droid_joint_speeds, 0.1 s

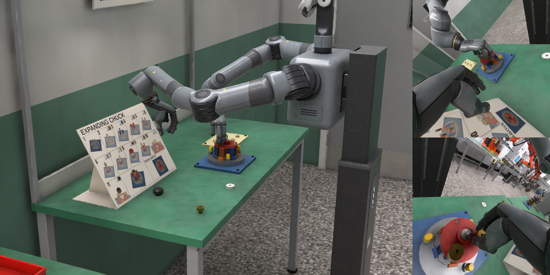R joints 84 49 -90 102 128 -56 -75, 457 -7 110, 0 1 -100, -60 80 1, 15, tips 21 29 123, 25 59 124, 6 62 125, -14 43 57. L joints 59 50 -44 77 108 -90 -75, 599 175 178, 1 0 -100, 34 94 0, 30, tips 17 -24 124, 26 -70 125, 6 -70 125, -13 -40 66. Torso joints 696. Base. Camera -498 1934 813, 44 -84 -31, -89 -46 0

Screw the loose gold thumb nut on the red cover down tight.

[0.01, 0.00, 0.01, 0.01, 0.01, -0.01, 0.02, 0.82, -0.001, -0.018, 0.001, 0.000, 0.000, 0.000, 0.000, 0.000, 0.000, 0.000, 0.000, 0.000, -0.24, 0.29, 0.08, 0.33, 0.16, -0.45, -0.70, 0.64, 0.000, 0.000, 0.000, 0.000, 0.000, 0.000, 0.000, 0.000, 0.000, 0.000, 0.000, 0.000, 0.000, 0.000, 0.000, 0.00]
